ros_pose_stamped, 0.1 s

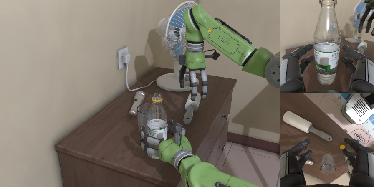R 557 -252 144, 0 0 -100, -65 76 0, 89, tips 19 -53 147, 18 53 147, -18 52 147, -18 -53 146. L 594 -33 87, 77 -64 0, -64 -77 0, 78, tips 19 47 146, 18 -47 146, -18 -48 146, -18 47 147. Camera 270 689 593, 42 -80 -43, -89 -46 -2
right_pose: {position: {x: 0.5569, y: -0.2518, z: 0.1443}, orientation: {x: 0.343, y: -0.939, z: 0.001, w: 0.001}}
right_gripper: {position: 0.0893}
right_thumb: {thumb_x: 0.0185, thumb_y: -0.0528, thumb_z: 0.1466}
right_index: {index_x: 0.0184, index_y: 0.0526, index_z: 0.1467}
right_middle: {middle_x: -0.0184, middle_y: 0.0524, middle_z: 0.1466}
right_ring: {ring_x: -0.0184, ring_y: -0.0527, ring_z: 0.1465}
left_pose: {position: {x: 0.5936, y: -0.0326, z: 0.0875}, orientation: {x: 0.666, y: -0.241, z: 0.664, w: 0.240}}
left_gripper: {position: 0.0783}
left_thumb: {thumb_x: 0.0186, thumb_y: 0.0474, thumb_z: 0.1461}
left_index: {index_x: 0.0184, index_y: -0.0469, index_z: 0.1465}
left_middle: {middle_x: -0.0184, middle_y: -0.0477, middle_z: 0.1462}
left_ring: {ring_x: -0.0184, ring_y: 0.0473, ring_z: 0.1465}

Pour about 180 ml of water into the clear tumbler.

right_pose: {position: {x: 0.5569, y: -0.2514, z: 0.1444}, orientation: {x: 0.343, y: -0.939, z: 0.001, w: 0.000}}
right_gripper: {position: 0.0899}
right_thumb: {thumb_x: 0.0185, thumb_y: -0.0530, thumb_z: 0.1465}
right_index: {index_x: 0.0184, index_y: 0.0534, index_z: 0.1465}
right_middle: {middle_x: -0.0184, middle_y: 0.0528, middle_z: 0.1466}
right_ring: {ring_x: -0.0184, ring_y: -0.0530, ring_z: 0.1464}
left_pose: {position: {x: 0.5646, y: -0.0090, z: 0.0974}, orientation: {x: 0.664, y: -0.241, z: 0.665, w: 0.241}}
left_gripper: {position: 0.0813}
left_thumb: {thumb_x: 0.0184, thumb_y: 0.0485, thumb_z: 0.1458}
left_index: {index_x: 0.0184, index_y: -0.0483, index_z: 0.1463}
left_middle: {middle_x: -0.0184, middle_y: -0.0493, middle_z: 0.1460}
left_ring: {ring_x: -0.0184, ring_y: 0.0492, ring_z: 0.1462}
